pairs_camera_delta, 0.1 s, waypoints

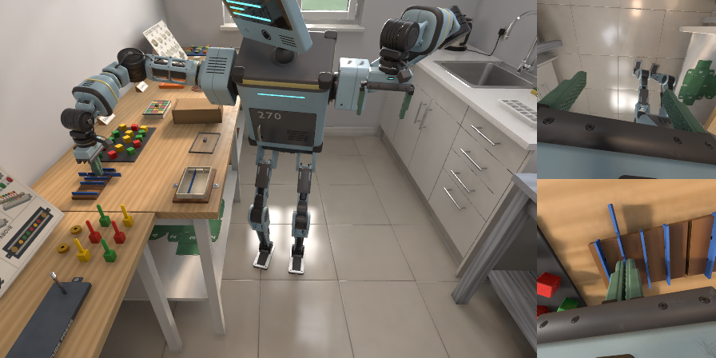R -618 -26 1106, -2 79 61, 0 61 -79, 2. L 327 -195 888, -1 80 60, -98 -12 15, 110. Base. Camera 675, 1 -80 -60

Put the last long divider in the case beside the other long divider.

R: position x=+0 y=-1 z=-1 rotation rx=+0.3 ry=-0.2 rz=-0.1 | L: position x=+0 y=+0 z=+0 | base forward=+0 left=+0 turn_left=+0.0
